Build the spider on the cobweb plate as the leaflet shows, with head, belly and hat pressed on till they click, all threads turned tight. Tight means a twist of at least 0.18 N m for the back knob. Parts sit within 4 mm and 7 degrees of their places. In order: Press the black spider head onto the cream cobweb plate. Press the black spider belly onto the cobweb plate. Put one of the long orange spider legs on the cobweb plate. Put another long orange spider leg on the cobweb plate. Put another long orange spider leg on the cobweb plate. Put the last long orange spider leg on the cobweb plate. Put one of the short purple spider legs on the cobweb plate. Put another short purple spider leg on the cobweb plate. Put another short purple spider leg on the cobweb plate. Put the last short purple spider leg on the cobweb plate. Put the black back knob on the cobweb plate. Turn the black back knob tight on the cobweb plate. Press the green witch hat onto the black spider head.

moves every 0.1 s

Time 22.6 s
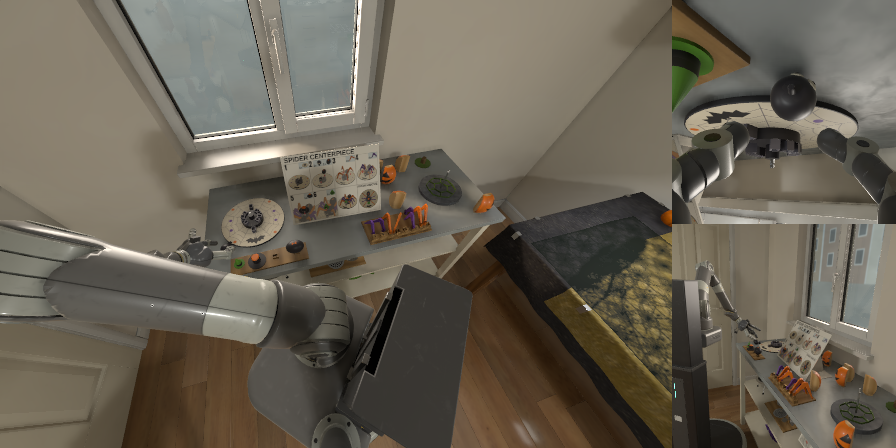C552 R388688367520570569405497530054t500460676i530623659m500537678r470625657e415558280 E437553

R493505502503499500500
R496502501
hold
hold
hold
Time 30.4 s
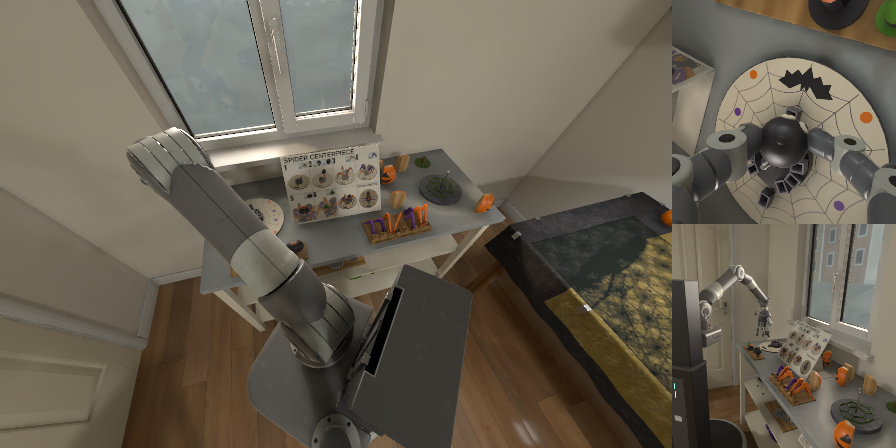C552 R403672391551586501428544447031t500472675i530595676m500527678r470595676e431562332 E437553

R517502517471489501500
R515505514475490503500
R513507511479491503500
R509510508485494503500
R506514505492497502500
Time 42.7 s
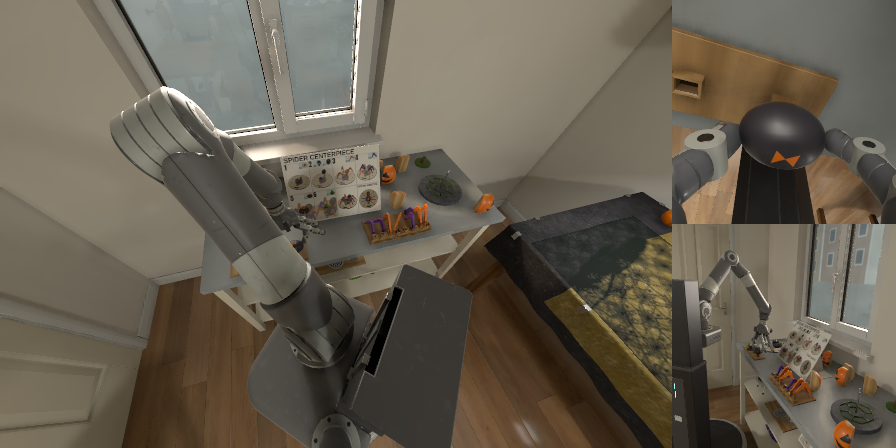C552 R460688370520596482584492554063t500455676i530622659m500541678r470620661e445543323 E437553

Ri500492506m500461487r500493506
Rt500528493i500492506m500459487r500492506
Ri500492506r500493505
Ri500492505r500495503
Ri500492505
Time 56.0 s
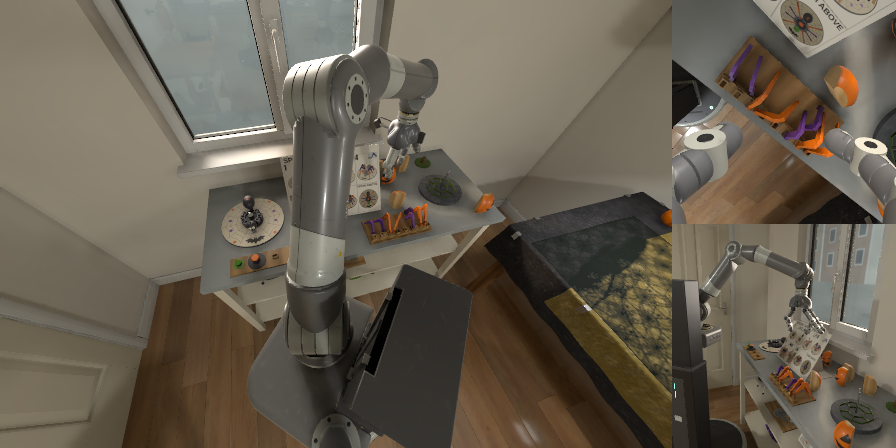C552 R555629415500600501558500582065t500455676i530622659m500543678r470625657e499537337 E437553

hold
hold
R500500499
Rt500504500i500502498m500496500
R501503499500497500500t500512500m500488500
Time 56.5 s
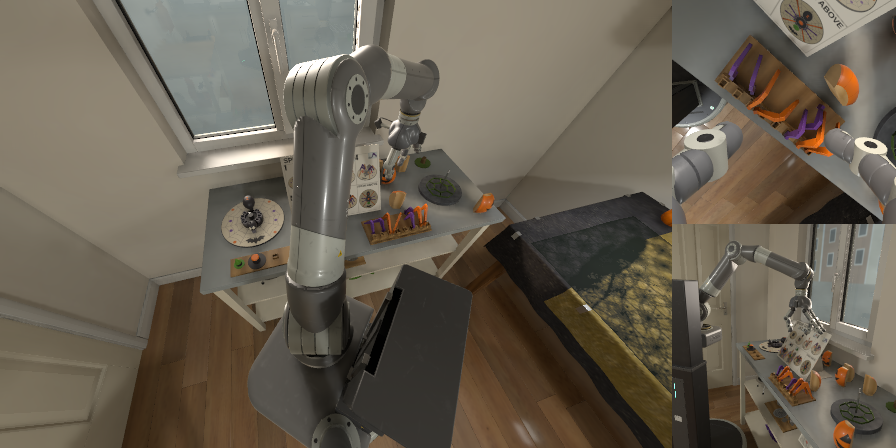C552 R555629415500600500558500581065t500455676i530622659m500543678r470625657e499537337 E437553

R501508499500493500500
R503514497500488500500t500512500i500503497m500489500
R506519495500481501500t500512500m500489500
R508524493501473501500t500512500m500489500
R510528492501467501500t500504500m500497500
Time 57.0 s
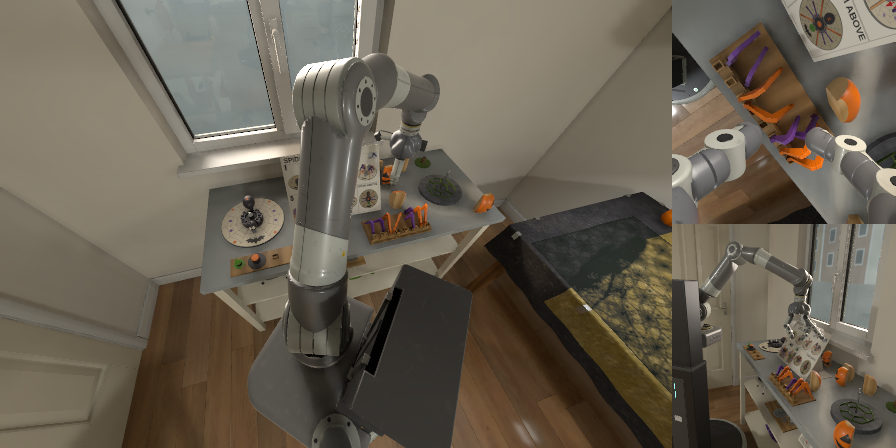C552 R558638412499600500530500595030t500472676i530621660m500526678r470625657e503537337 E437553

R511529491502463501500t500507498i500502498m500490497r500499501
R512530490502460501500t500503500i500504496m500498500r500500499
R513530490502459501500t500504500i500504496m500497501
R512530491503459501500t500500501m500502501r500501499
R511529492503461501500t500509497i500502498m500486495r500501499
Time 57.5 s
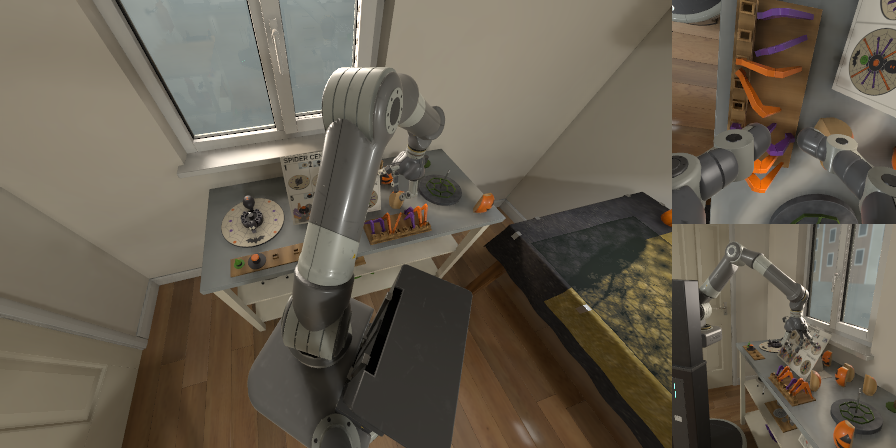C552 R564655407496600502455497589020t500477676i530620661m500521678r470621660e513540337 E437553

R510527492503465501500t500501500i500504496m500498500r500504496
R509525493503470500500t500507498i500503497m500490497r500502498
R508522494503475500500t500497501i500506495m500505502r500504496
R506517495502480500500t500498501i500505496m500504502
R504514496502485500500
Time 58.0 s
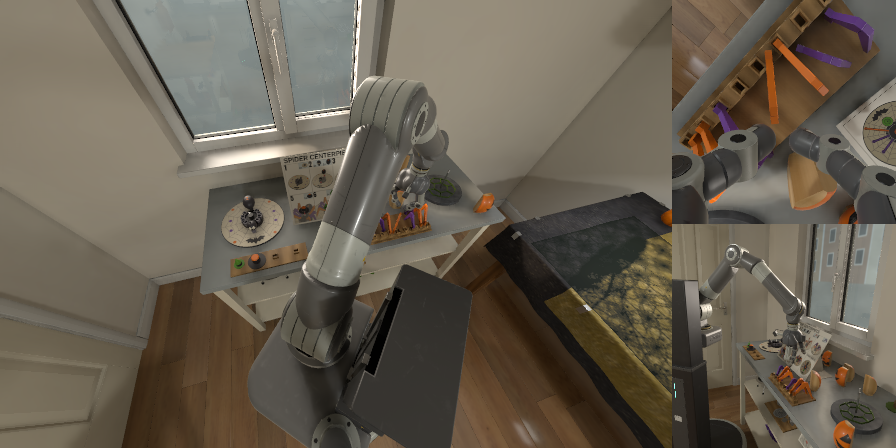C552 R569668404493600503415493552012t500480675i530622660m500516677r470620661e523543338 E437553

R502511498501491500500i500503497
R502507499501495500500
hold
hold
hold
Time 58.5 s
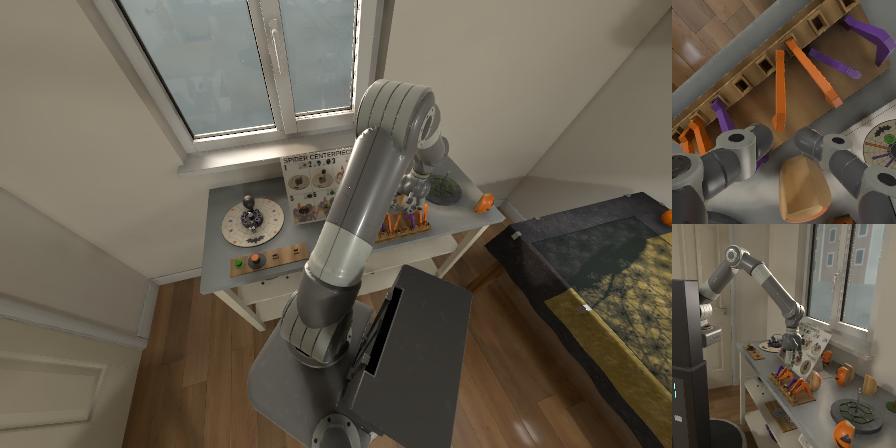C552 R570672404493600504410492543016t500479675i530624657m500518678r470620661e525545338 E437553

R499503499499500500500
R499506499
R499508499499500500500
R499510499
R500511499
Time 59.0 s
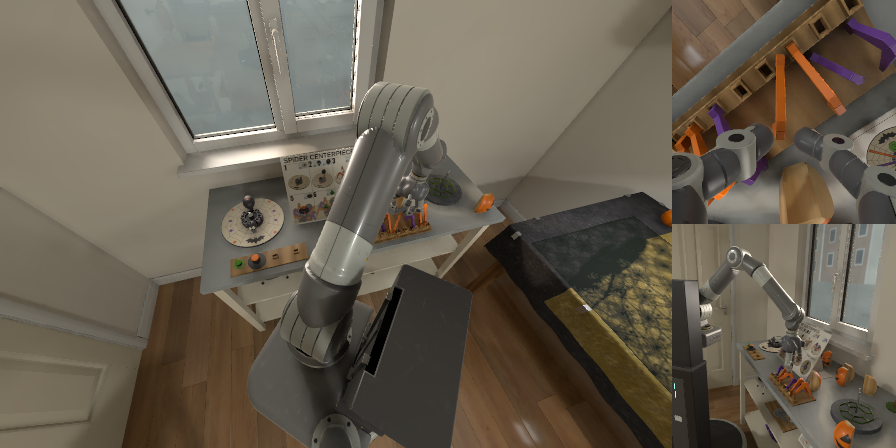C552 R569675403493600502410492543016t500479675i530625657m500518678r470620661e526546340 E437553

R500510500
R500509500
R500508500
R500506500
R500503500
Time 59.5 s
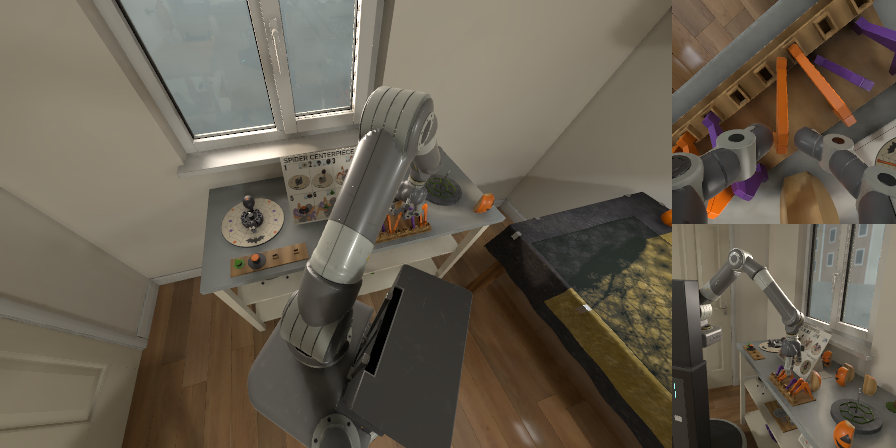C552 R569680403493600502410492543016t500479675i530625657m500518678r470620661e527548342 E437553

hold
hold
Rt500503500m500496500
Rt500504500m500495500
hold
Rt500504500m500495500
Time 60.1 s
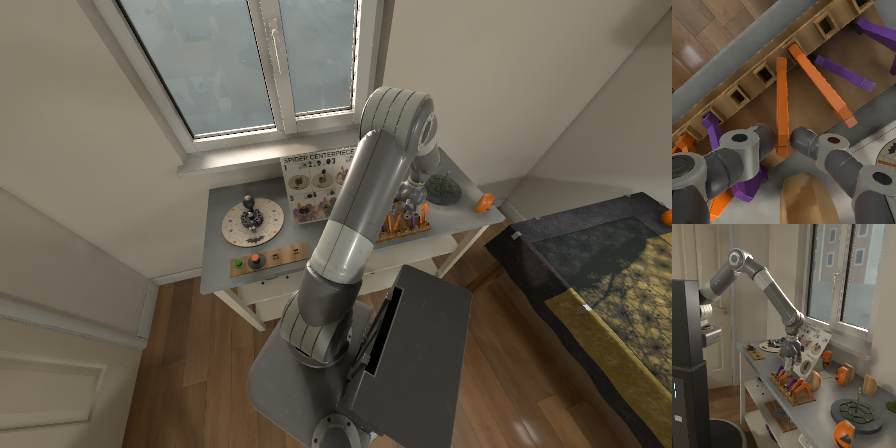C552 R569680403493600502410492543009t500482675i530625657m500514678r470620661e527548342 E437553

Rt500504500m500495500
Rt500504500m500495500
Rt500503499i500499501m500493497r500504496
Rt500512494i500494505m500479489r500501499
Rt500521489i500493506m500467480r500497502
Rt500523488i500492506m500465479r500494504
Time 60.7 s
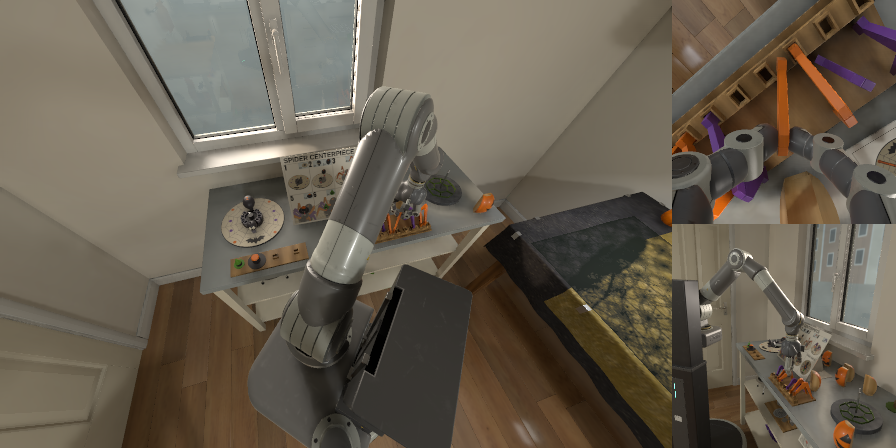C552 R569680403493600502410492543002t500485675i530620661m500510677r470617663e527548342 E437553

Rt500523488i500492506m500465479r500494505
Ri500492506r500497502
Ri500492505r500499501
Ri500492505
Ri500492505r500497502
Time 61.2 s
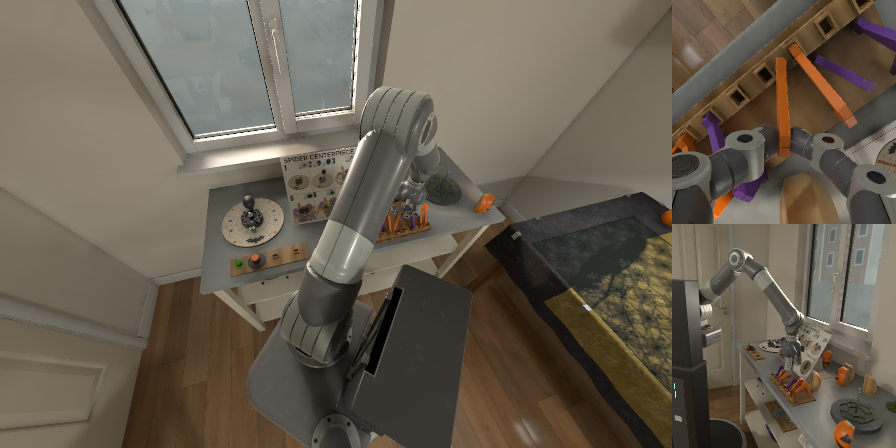C552 R569680403493600502410492543001t500486675i530608669m500510677r470610669e527548342 E437553

Ri500492505r500498501
R500495500i500492505
R499489500i500492504r500498501
R498479500r500496502
R494470500499499501500
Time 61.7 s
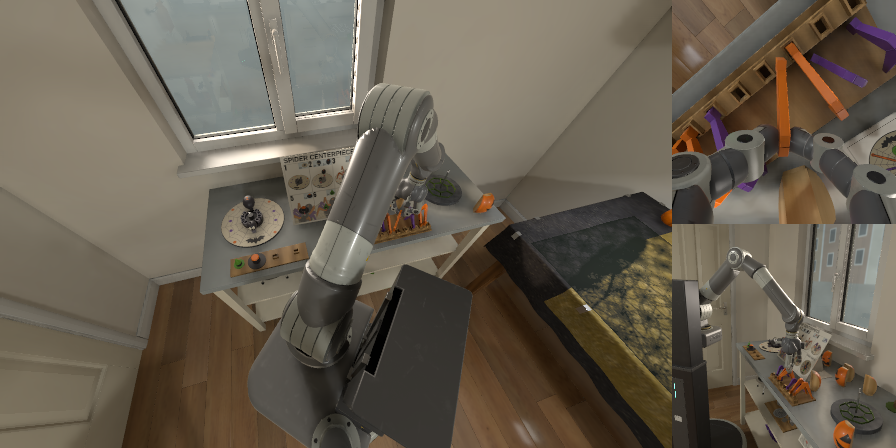C552 R569675403493600503410492543001t500486675i530597675m500510677r470606671e526546340 E437553

R482463501499496501500i500497501r500496502
R469459503500493500500r500496502
R457460505500490500500r500495502
R449463505500488500500
R445468506499487500500r500496502
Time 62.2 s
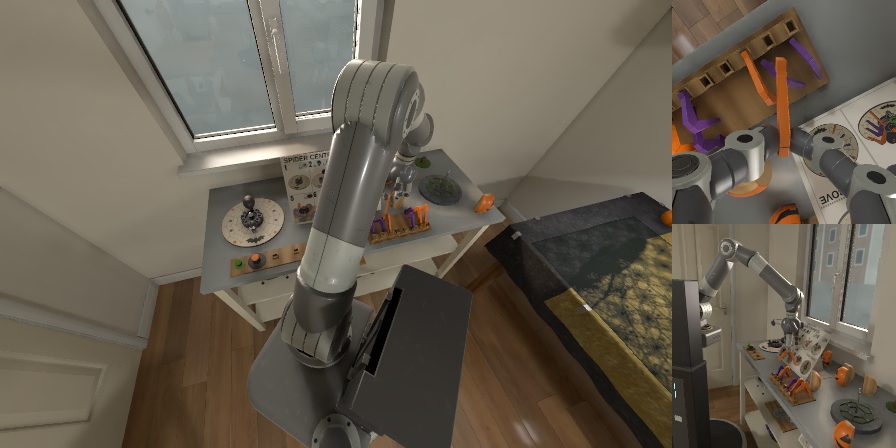C552 R551654405492600502405492529001t500486675i530594676m500510677r470598675e514535329 E437553

R442472506499487500500r500496502
R441475507499486500500
R440477506499486501500
R439479506500486501500
R438480506500486501500
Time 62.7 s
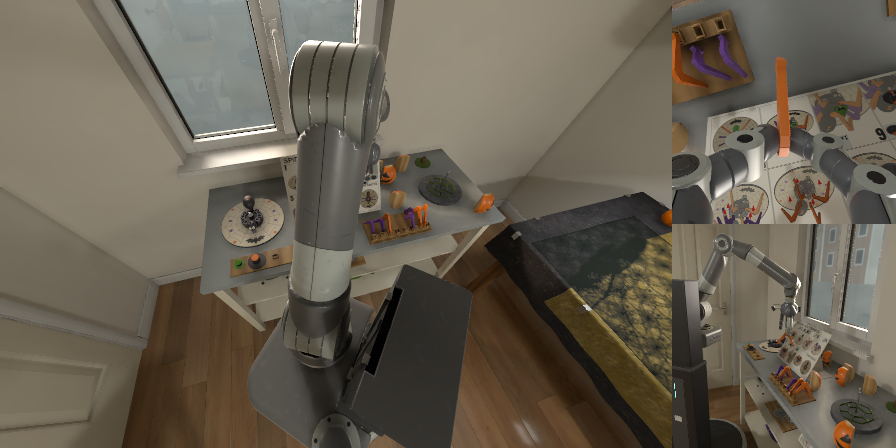C552 R517640408493600500400493502001t500486675i530594676m500510677r470595676e502529322 E437553

R439482507500486501500
R439484507500485500500
R438485507500485500500
R437487506500486501500
R437490506499485501500
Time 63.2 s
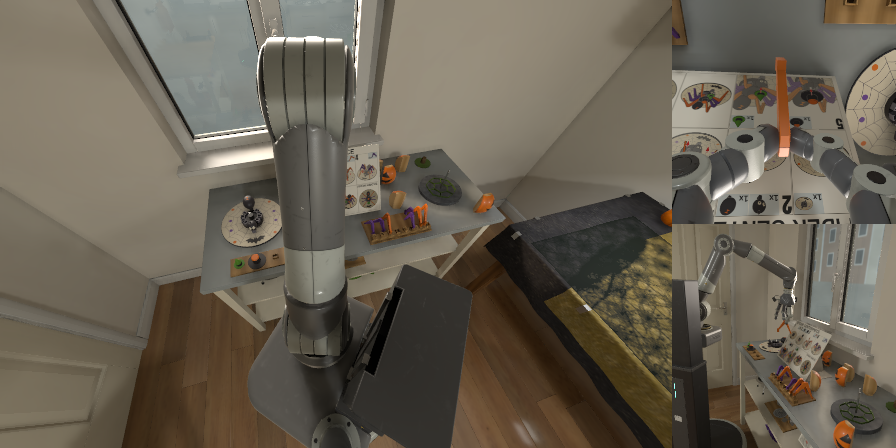C552 R483631412493600498404492474001t500486675i530594676m500510677r470595676e494528321 E437553

R437493507500485500500
R436496508500485501500
R436499507500485501500
R437504507500485501500
R437509507501485500500
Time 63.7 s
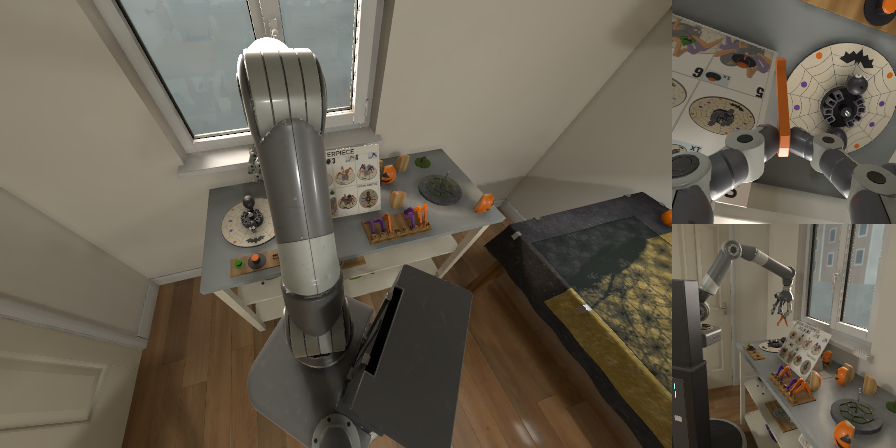C552 R447630415494600495415492447001t500486675i530594676m500510677r470595676e484533330 E437553

R438514507501486500500
R439519506500486501500
R442524507501486501500
R443528507501486501500
R446532507501487501500
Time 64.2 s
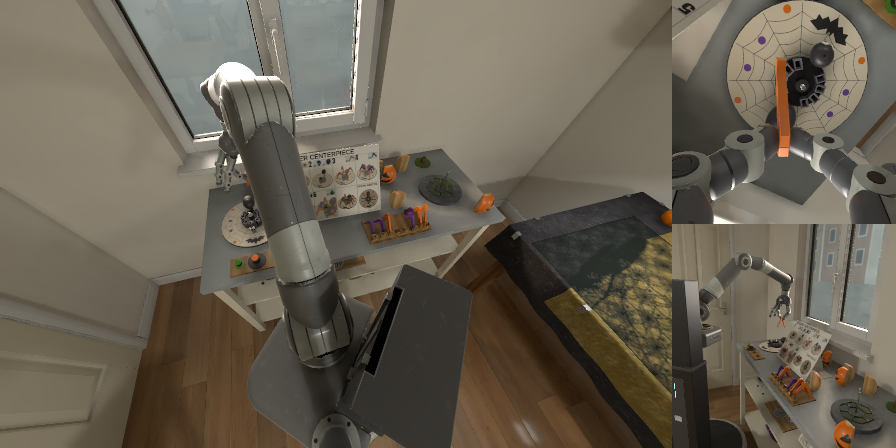C552 R417639419495600494431492428001t500486675i530594676m500510677r470595676e469546344 E437553

R449536506501488501500
R456539506501489501500
R464539505501491501500
R474537504501494501500
R482534503501496501500
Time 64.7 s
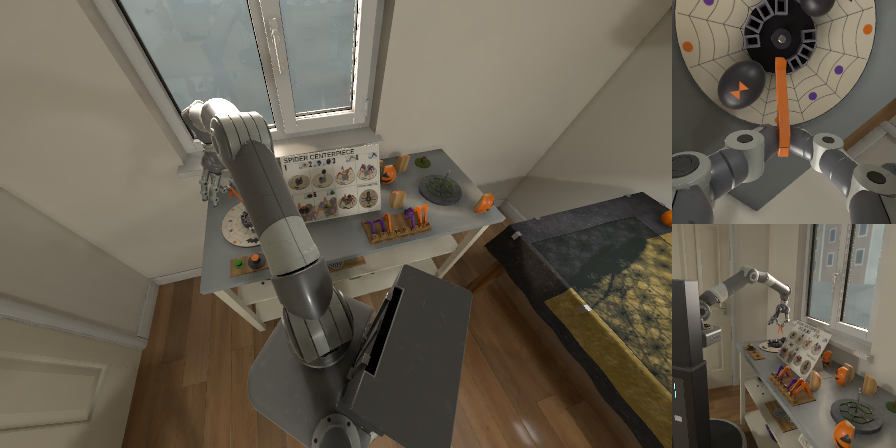C552 R391662421497600492448492415001t500486675i530594676m500510677r470595676e454565354 E437553

R490529502501497501500
R495524501
R498517501
R500510501
R501504500
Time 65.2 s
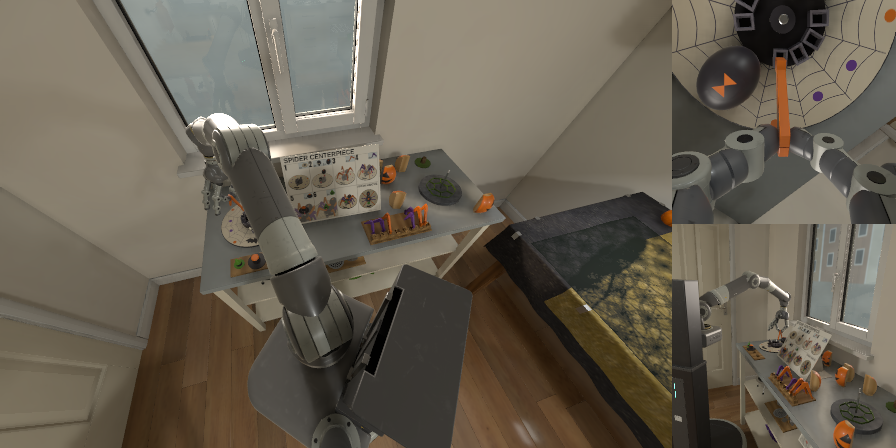C552 R387674422496600493451492413001t500486675i530594676m500510677r470595676e451572357 E437553

hold
R500499500
hold
hold
R500501500
R501502500499499501500
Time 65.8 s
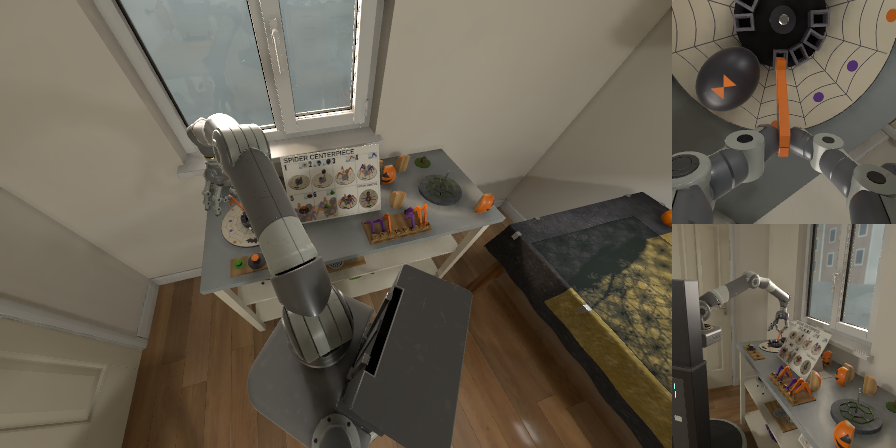C552 R387674422496600493450492414001t500486675i530594676m500510677r470595676e451572357 E437553

R501502500498499501500
R501502500
R501502499499500501500
R501502499
R501502500
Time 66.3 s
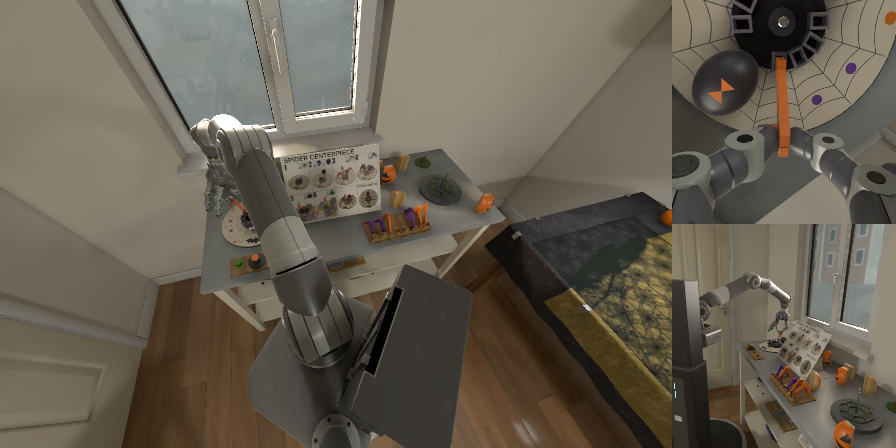C552 R388675422494599491451489413001t500486675i530594676m500510677r470595676e452573358 E437553

R500503500
R499503500
R500503500
R500505500
R500507500
